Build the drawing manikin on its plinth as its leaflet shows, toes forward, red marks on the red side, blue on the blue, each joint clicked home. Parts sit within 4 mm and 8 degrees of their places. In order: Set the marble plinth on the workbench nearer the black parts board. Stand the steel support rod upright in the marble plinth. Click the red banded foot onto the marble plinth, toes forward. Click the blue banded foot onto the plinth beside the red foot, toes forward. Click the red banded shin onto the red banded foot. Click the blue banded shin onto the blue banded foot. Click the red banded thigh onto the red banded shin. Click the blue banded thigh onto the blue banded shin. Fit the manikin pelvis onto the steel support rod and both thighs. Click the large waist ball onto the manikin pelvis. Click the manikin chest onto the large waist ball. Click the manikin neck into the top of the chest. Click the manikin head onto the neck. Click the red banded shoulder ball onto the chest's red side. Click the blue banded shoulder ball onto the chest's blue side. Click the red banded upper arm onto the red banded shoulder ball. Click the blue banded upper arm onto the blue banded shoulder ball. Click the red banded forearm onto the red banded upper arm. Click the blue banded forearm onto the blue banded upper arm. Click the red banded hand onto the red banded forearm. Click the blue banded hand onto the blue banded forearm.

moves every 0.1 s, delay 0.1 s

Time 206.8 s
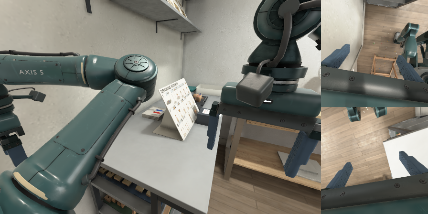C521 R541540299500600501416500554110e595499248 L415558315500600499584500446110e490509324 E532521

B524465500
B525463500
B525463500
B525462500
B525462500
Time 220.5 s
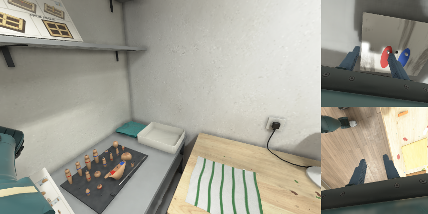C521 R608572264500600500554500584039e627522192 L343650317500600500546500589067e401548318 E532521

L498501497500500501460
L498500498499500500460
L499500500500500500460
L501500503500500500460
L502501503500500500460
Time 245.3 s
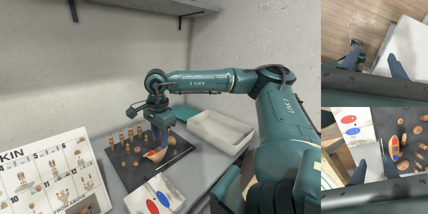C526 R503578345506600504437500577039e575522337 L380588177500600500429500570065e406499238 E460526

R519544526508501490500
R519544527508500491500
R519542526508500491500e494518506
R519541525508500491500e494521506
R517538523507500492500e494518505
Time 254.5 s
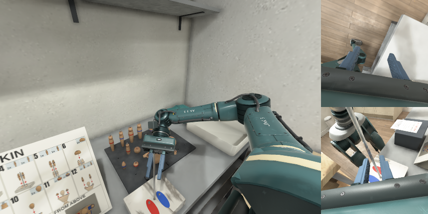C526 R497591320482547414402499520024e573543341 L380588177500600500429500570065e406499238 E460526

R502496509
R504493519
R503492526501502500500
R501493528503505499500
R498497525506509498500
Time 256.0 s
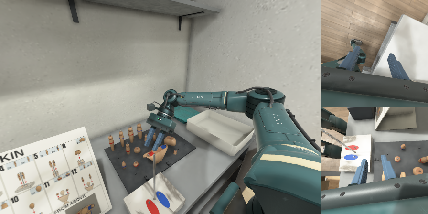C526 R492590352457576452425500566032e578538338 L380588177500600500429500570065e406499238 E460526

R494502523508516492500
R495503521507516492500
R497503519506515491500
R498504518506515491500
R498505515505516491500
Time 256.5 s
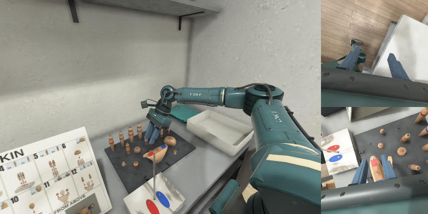C526 R490591364459588475448500585032e576535339 L380588177500600500429500570065e406499238 E460526

R499506512504516491500
R500506510504516491500e492491502
R500507508503516491500
R501507506502516491500
R502508505502517491500
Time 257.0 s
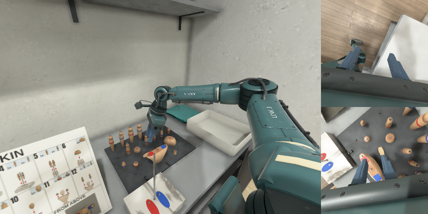C526 R489595371471596494479500598032e571531341 L380588177500600500429500570065e406499238 E460526

R501508504502517491500
R501508504501517491500
R502507504500516491500
R502508504499516491500
R502507504499517491500
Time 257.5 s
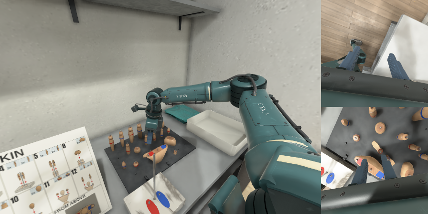C526 R490598373486599501508500600032e565529343 L380588177500600500429500570065e406499238 E460526

R502507503498517491500e481494503
R501507503498516491500e481500504
R501507503497516491500e483506504
R501508502497517492500
R501507502496517492500
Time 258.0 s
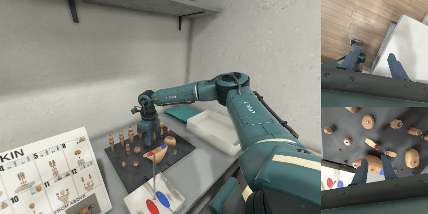C526 R491603375504600498542500591032e553529345 L380588177500600500429500570065e406499238 E460526

R501507501496516492500
R501507501495516492500
R501507502495516493500
R500506502495516494500
R500506501494516494500
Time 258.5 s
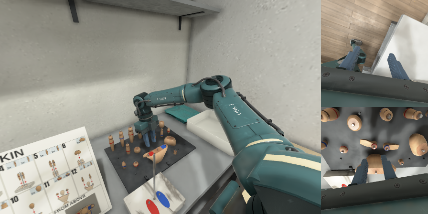C526 R492606376515598487566500575032e545531346 L380588177500600500429500570065e406499238 E460526

R500506501493516494500
R500507501493516494500
R499507500493516495500
R499506500494515496500
R499504500495511497500
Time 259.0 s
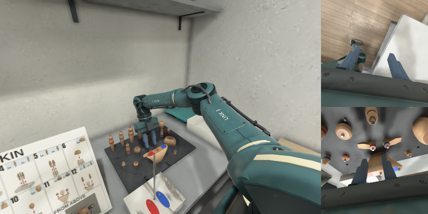C526 R492610377518593469586500551032e536537347 L380588177500600500429500570065e406499238 E460526

R499503501497507498500
R499502500498504499500
R500500500
hold
hold
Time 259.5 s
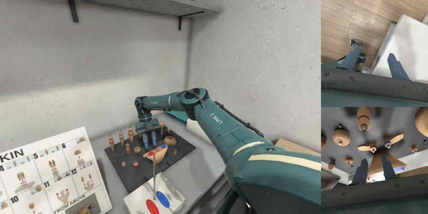C526 R491611377517591461592500540032e532541346 L380588177500600500429500570065e406499238 E460526

R501506498500499500482
R502513496500498500500
R502516497500498500500
R501516499
R500510499500499500500
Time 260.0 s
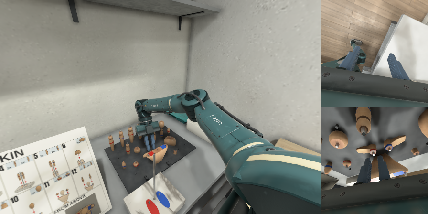C526 R492617376518591461591500542014e532544346 L380588177500600500429500570065e406499238 E460526

R500505499
R500501500
R500501500501500500486
hold
R500501500500500500500
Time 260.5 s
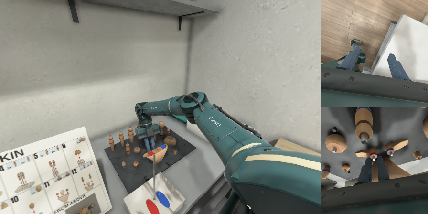C526 R492618375518591462590500543014e532544346 L380588177500600500429500570065e406499238 E460526

hold
hold
hold
R500490500
R500478500
R500465497500497500500
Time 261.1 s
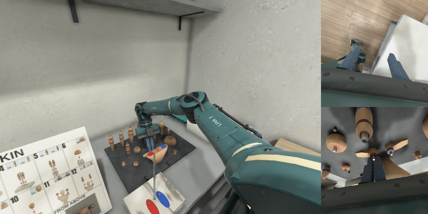C526 R492617375518591462590500543004e532543346 L380588177500600500429500570065e406499238 E460526

R500459493500494500500
R499463488500490500500e507475499
R500471484499486500500e506478498
R499475481499483500500
R499476479499482500500
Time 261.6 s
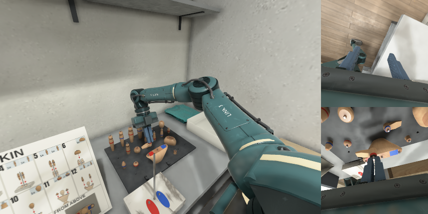C526 R492597369524591466581500559004e538529346 L380588177500600500429500570065e406499238 E460526

R499477478500481499500
R499478479500481500500
R498479477499481500500
R498482476499481500500
R498486475500481500500
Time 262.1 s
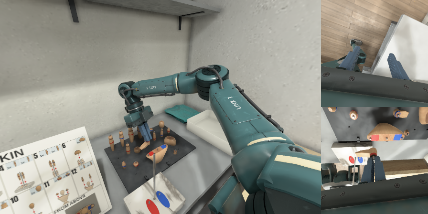C526 R491586358534591476558500582004e540522344 L380588177500600500429500570065e406499238 E460526

R498489474500481500500
R497493472499481500500
R496496471499481500500
R496499471499481500500e494491497
R497502471499481500500
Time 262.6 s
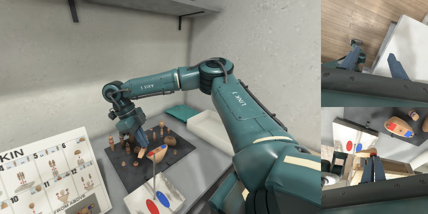C526 R489581344541591490524500597004e540518343 L380588177500600500429500570065e406499238 E460526

R497506472500481500500
R496510473500481500500
R497513475499482500500
R497516476499481500500
R497519477500481500500
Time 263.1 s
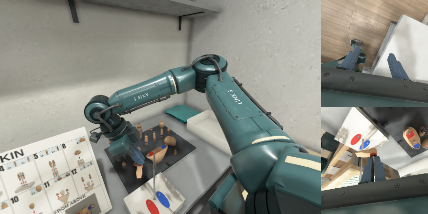C526 R487585328542591505488500599004e535516342 L380588177500600500429500570065e406499238 E460526

R496522477500481500500
R496523478500481500500
R497523479499481500500e480506497
R499522483499483501500
R503520488500486501500
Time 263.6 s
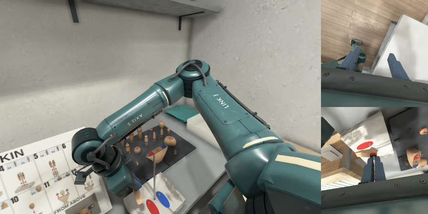C526 R485597316538590520453500588004e524520341 L380588177500600500429500570065e406499238 E460526

R511519498500490500500
R517518507500493500500
R519515512
R517510512500499500500
R510505508
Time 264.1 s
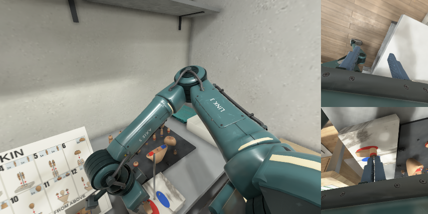C526 R491607316533591527438500578004e526524343 L380588177500600500429500570065e406499238 E460526

hold
hold
hold
R501504501
R501508501501499500500
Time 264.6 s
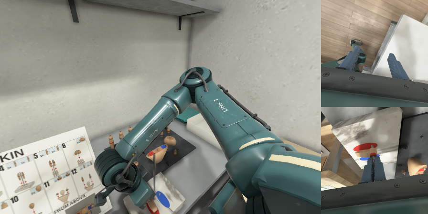C526 R494608318533591527438500578004e529525344 L380588177500600500429500570065e406499238 E460526

R501509500
R500507500
R500504500
hold
hold
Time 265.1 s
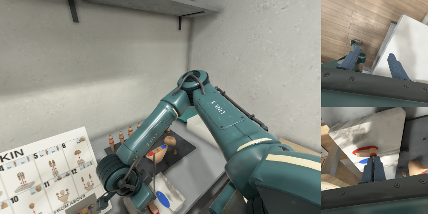C526 R494612318533590528437499578004e528527344 L380588177500600500429500570065e406499238 E460526

hold
R500504500
R500508500
R500509500
R500511500
R500511500
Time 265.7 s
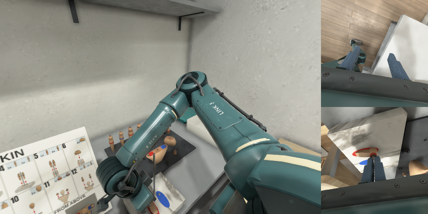C526 R494613319533590529437499578004e527528344 L380588177500600500429500570065e406499238 E460526

hold
hold
R500506500
R500502500
R500498500
R500496500e501494499
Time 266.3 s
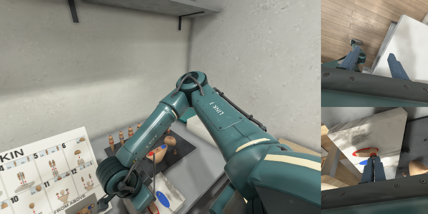C526 R494613318533590528437499578004e527528344 L380588177500600500429500570065e406499238 E460526

R500495500
hold
hold
R499495500501500499510
hold
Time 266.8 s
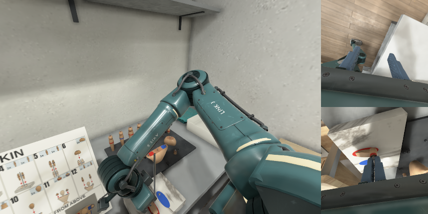C526 R494613318532591527437499578004e528527344 L380588177500600500429500570065e406499238 E460526

hold
hold
hold
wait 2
R493497494
R485493488
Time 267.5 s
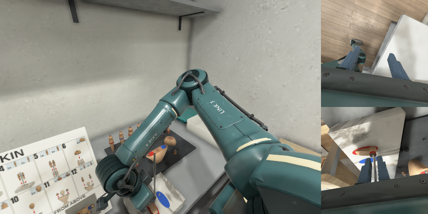C526 R494612318533590528437499578014e527526344 L380588177500600500429500570065e406499238 E460526

R477486483500502500500
R474480482500504500500
R478477489500507500500
R486476499500510500517
R495473510499514500500
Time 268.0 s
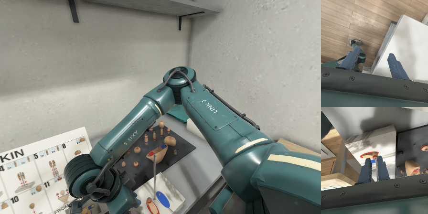C526 R483603311535590526442499581014e517523340 L380588177500600500429500570065e406499238 E460526

R502472519500517500500
R506473525500518500500
R507476527500518500500
R508480528500518500500e524492502
R509483530500519500500
